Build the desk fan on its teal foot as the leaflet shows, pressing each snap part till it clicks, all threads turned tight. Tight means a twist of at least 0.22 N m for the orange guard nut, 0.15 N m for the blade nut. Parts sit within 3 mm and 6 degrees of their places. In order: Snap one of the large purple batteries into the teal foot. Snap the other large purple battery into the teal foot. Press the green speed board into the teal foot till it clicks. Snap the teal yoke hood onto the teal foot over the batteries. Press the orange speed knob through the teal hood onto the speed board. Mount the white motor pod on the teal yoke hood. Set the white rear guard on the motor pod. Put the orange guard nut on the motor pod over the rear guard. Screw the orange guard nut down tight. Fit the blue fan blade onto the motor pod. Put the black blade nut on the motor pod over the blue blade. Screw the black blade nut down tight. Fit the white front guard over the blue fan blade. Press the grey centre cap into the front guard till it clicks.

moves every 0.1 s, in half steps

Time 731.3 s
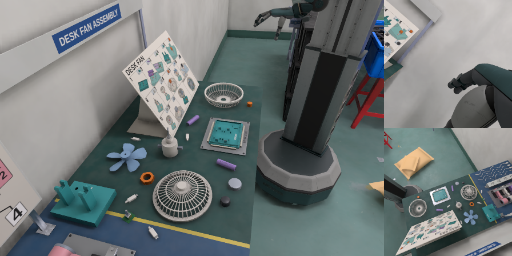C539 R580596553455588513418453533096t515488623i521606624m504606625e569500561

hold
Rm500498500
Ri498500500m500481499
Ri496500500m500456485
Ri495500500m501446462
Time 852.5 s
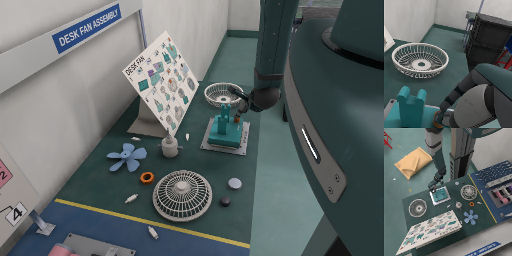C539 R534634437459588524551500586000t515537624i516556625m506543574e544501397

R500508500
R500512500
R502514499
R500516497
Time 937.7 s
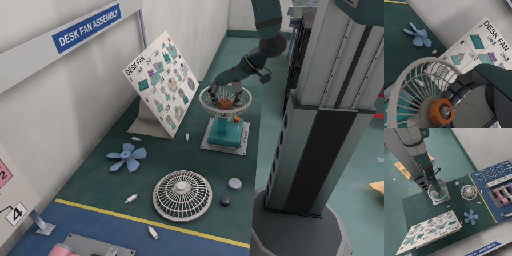C539 R520613429497599513401495513048t515515625i521578626m504578625e532476428

R504502489561428502500
R508504488565432514500
R508504488565440520500
R507502492543464514500
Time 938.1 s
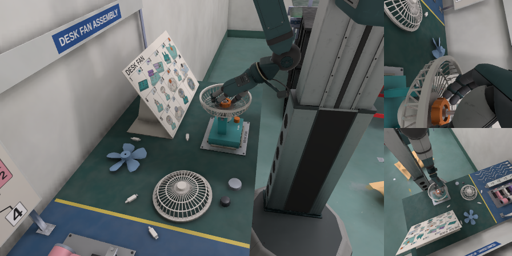C539 R521613428473582550407492463048t515515625i521578626m504578625e529486423

R503502497515486506500
R500502500504498502500
R500500500500500500500
Rt500507500i500494500m500495501
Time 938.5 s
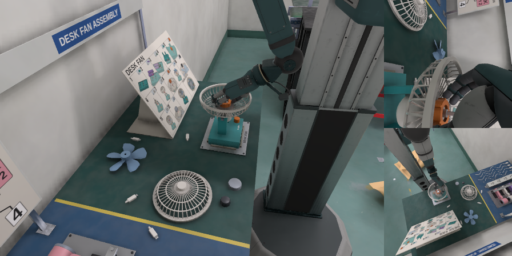C539 R521613428470580552409492460048t515515625i521578626m504578625e528489422

Rt500502500i500499500m500500501
Rt500507499i500496500m500498500
Rt501511498i500494499m500497499
R498500501494504499500t501514497i500492498m500495498
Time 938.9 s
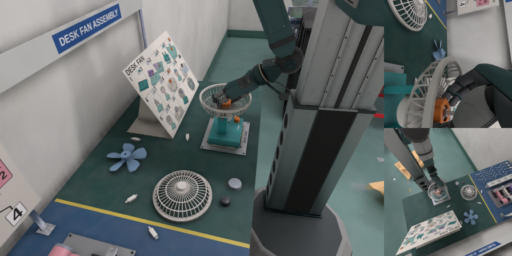C539 R521613428471581551408492461038t515521624i521572625m504575625e528489422

R494498505468526490500
R491496508442552480500t501513498i500493499m500496499
R490496510433566484500
R493496511437572492500
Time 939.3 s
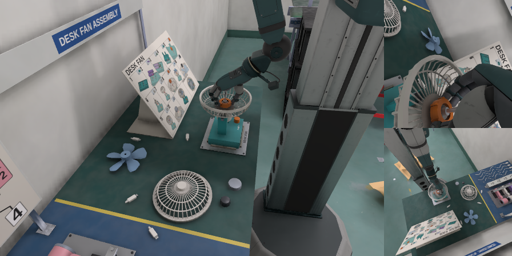C539 R520614428494598521400494502035t515522624i521571625m504574624e531479426

R498498510441574504500i500493499m501495500
R500498510447574514500t502513498
R505500509450572527500
R509500508453572541500
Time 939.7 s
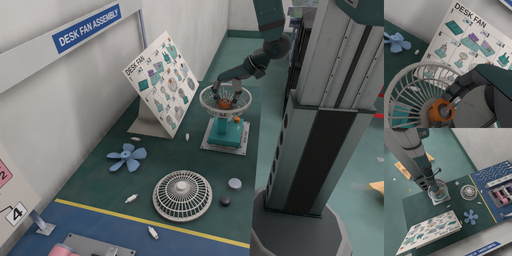C539 R520613429482597486417493555034t514523624i522571625m504573625e532479431

R511502507454568555500
R512504506458558562500
R511502504474534541500
R504500502491512518500t504513497i499493498
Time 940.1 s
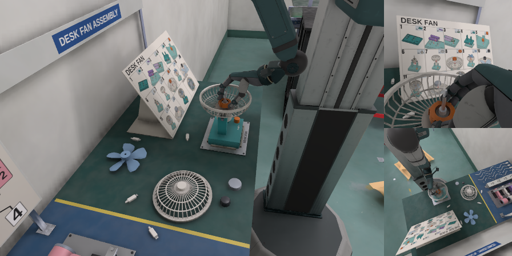C539 R521613429446580475444487582034t514523625i522569625m504573625e532496434

hold
R500500500500500500500t504515497i499493499m500493499
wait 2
Rt503511498i499497500m500495499
Rt501504499i500499499m500498499
Rt500499500i500501500m500501500
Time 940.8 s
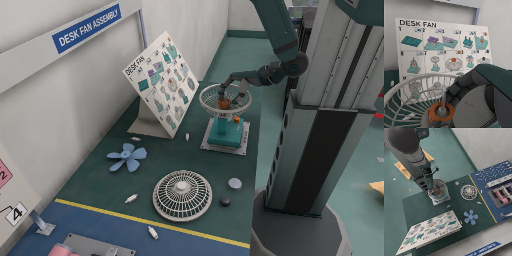C539 R521613429445580476444486582034t514522625i522567625m504573626e532497434

Rt500497500i500504500m500504500
Rt500496500i500506500m500506500
Rt501493500i500511501m500506500
Rt501495500i499511501m500502500
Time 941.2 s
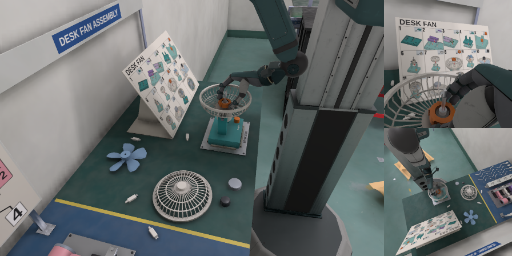C539 R521613429445580475444487582047t515516625i522576625m504580626e532497434

Ri499505501
R499500498503496495500
R493500498519476469500t500501500i500499500
R487498497536454445500
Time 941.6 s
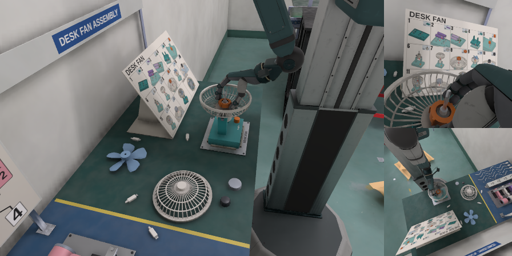C539 R520614429460589478433488573049t515515625i521579626m504579626e531492434

R488496494543438442500
R491498492545432451500
R494498492548428464500
R495498491551426477500
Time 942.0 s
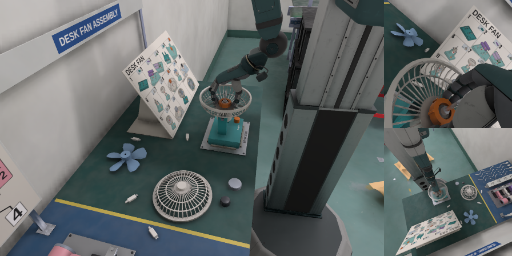C539 R520614429496600504404496527048t515516625i521579626m504579626e532477429

R500500490555426492500
R504502486560428501500
R508502488565430514500
R508504488566438521500
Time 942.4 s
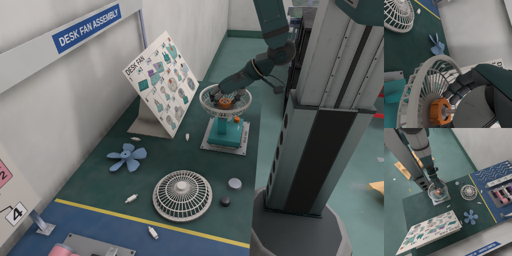C539 R520613428480588544404492472048t515516625i521579626m504579626e530482424

R507504492543462514500
R502502499515488506500
hold
hold
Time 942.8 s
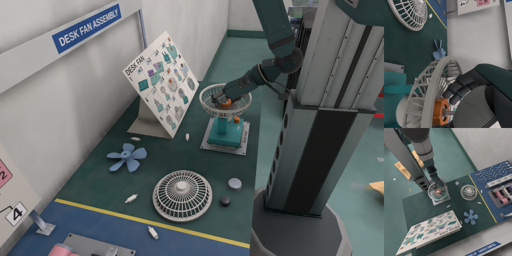C539 R520614428471581552408492461048t515516625i521579626m504579626e528489422

R502500499t500506500i500493500m500493500
Rt500502500i500498500m500498500
Rt500506499i500496499m501497499
R498500501496504498500t500504500i500494500m500494500
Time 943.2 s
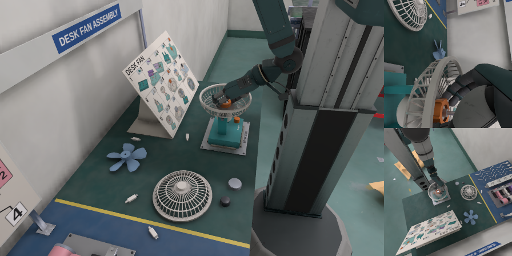C539 R521614428471581551408492461039t515520624i521574625m504575625e528489422

R494498505468526490500t500504500i500495500m500494500
R492496509444552481500t500499500i500501500m500495500
R493496511435566483500t501504499i500498499m500499499
R496496511437572492500t501509499i500494499m500497499
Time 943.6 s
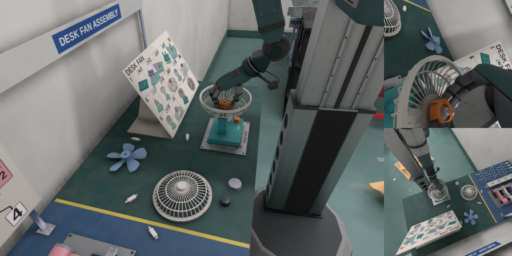C539 R520614428495598521400494502037t515520624i521573625m504572626e531478426

R499498511441574504500t501514497i500490498m500495498
R502498509447574514500m500494498
R506498508450572527500t502514497m500493498
R509500508453570541500
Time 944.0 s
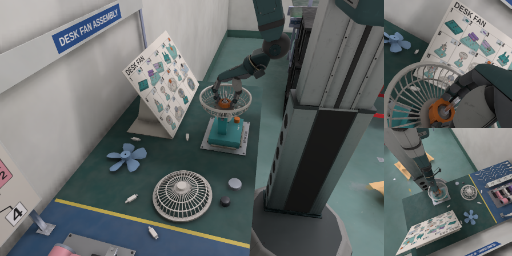C539 R520613429483597486417493555035t513522624i521570625m504572625e532478431

R512502506454566555500
R514502504459558561500t504513498
R511502504476534543500
R504502502491512518500
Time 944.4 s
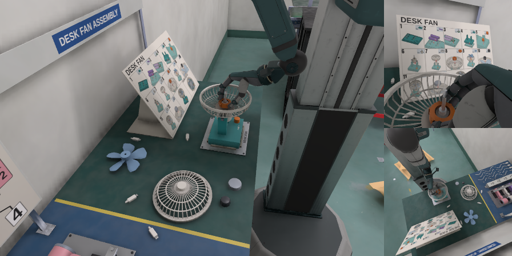C539 R521613429446580475444487582034t515522624i522569625m504572625e532496434

R500500500
hold
Rt501510498i499497500m501495499
Rt500503500i500499500m500498500
Rt500499500i500502500m500501500
Rt500497500i500504500m500503500
Rt500495500i500506500m500505500
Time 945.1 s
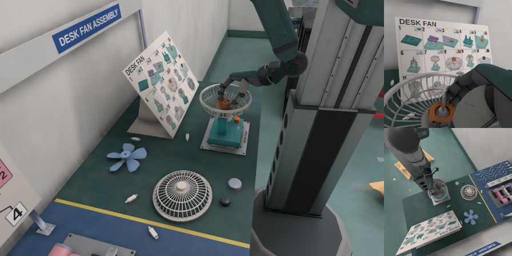C539 R521613429445580475444487582037t515519625i522570625m504574625e532497434

Rt500494500i500508501m500506500
Rt501496500m500503500
Rt501499500
R499500498503496495500
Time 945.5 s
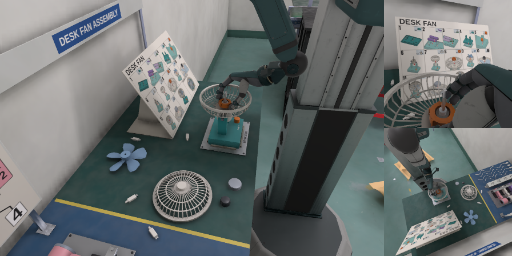C539 R521613429445580475444487582049t515515625i522578626m504579626e532497434

R493498498520476471500
R487498497537452447500
R488496494543438442500
R491496492545432451500
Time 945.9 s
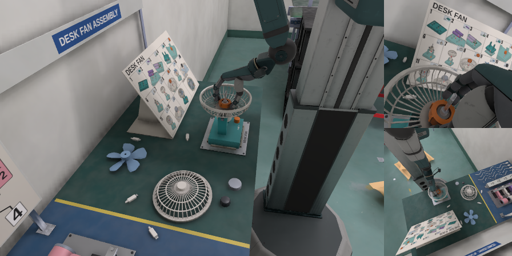C539 R520614429479597485419491558048t516515625i522578626m504579626e532482432

R495498491549430465500
R497498490551426477500
R500500490555426489500
R503502487560428501500
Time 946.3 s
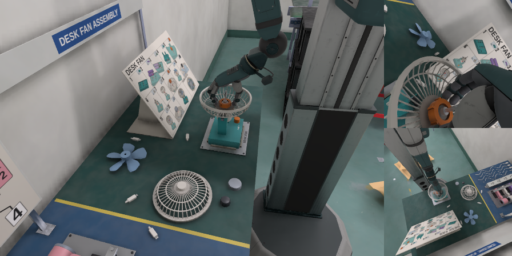C539 R520613429497599513401495513048t516515625i522578626m504579626e532476427

R507504489565430514500
R508504488566438521500
R507502492544462516500
hold
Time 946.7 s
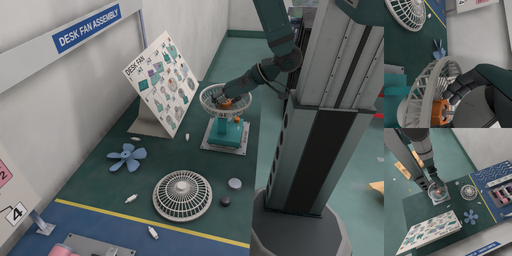C539 R520613428471581551408492461048t516515625i522578626m504579626e528489422

hold
hold
Rt499512500i500489500m500488500
Rt500505499i499497499m501498499
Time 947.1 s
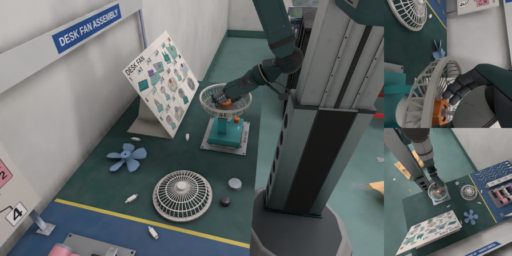C539 R520613428470580552409492460043t515518625i522575626m504576626e528489422

Rt500504500i500496500m500496500
R501500502493504498500t500502499i500496499m500499499
R497498505468526490500t500508499i500492499m500495500
R492496509442552480500t501513498i499489498m500495499
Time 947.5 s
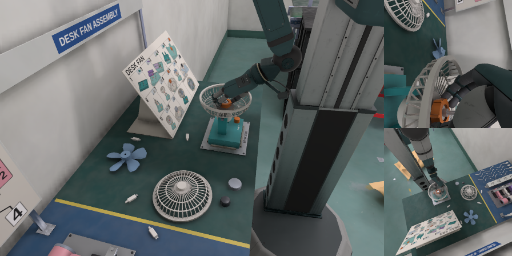C539 R520614428477586546405491469036t514521624i522573626m504571625e529486423

R493496511433566484500t502514497i499489498m500496499
R496498511437572492500
R499498511441574504500
R500498510447574514500
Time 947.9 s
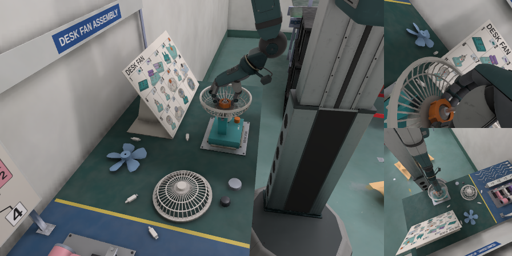C539 R520614429497600506403495523035t514521624i521572626m504570625e532476428

R506500508450572527500
R509500508453570541500
R512500506454566555500
R514502504459556561500
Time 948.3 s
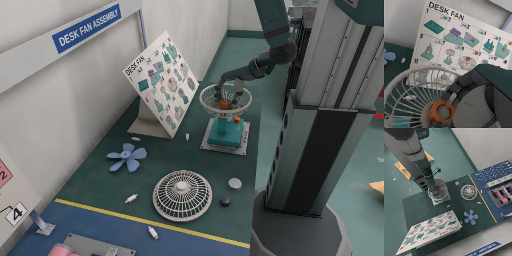C539 R520613429465591478430490571035t514522624i521573626m504570625e532487433

R511500504476534543500
R504500502491512518500
Rt503514498m500495499
hold
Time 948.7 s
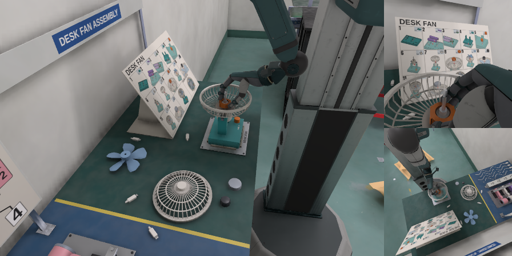C539 R521613429445580475444487582032t514522624i521568625m504571625e532497434

Rt503510498i500497499m500496499
Rt501503499i500499500m500499499
Rt499499500i500501500m500501500
Rt499497500i500503500m500504500
Rt500495500i500506500m500506500
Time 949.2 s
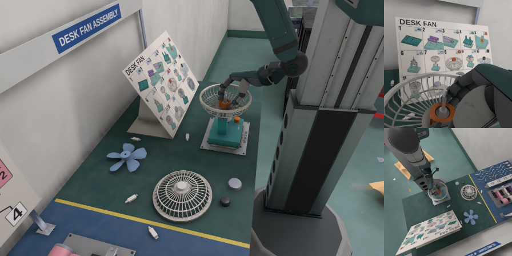C539 R521613429445580475444487582035t514520624i521569625m504572625e532497434

R500500500t501494500i500510501m500507500
Rt501496500i500511501m500504500
Ri500505500
R499500498503496495500
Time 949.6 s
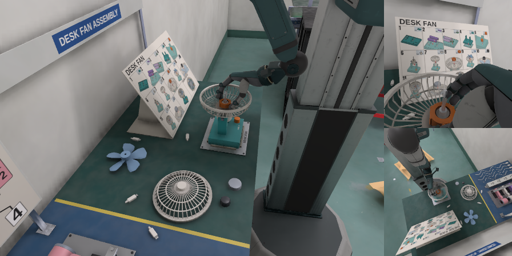C539 R521613429445580475444487582049t515515624i521580625m504578625e532497434

R493500498519476472500i500499500
R487498497534454447500
R488496494543438442500
R491496492545432451500
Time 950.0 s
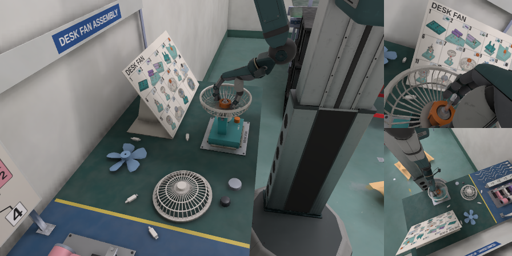C539 R520614429472594482424490564049t515515624i521579625m504578625e532482432

R494498492548428464500
R497500490551426477500
R500500490556426490500
R503500487560428501500
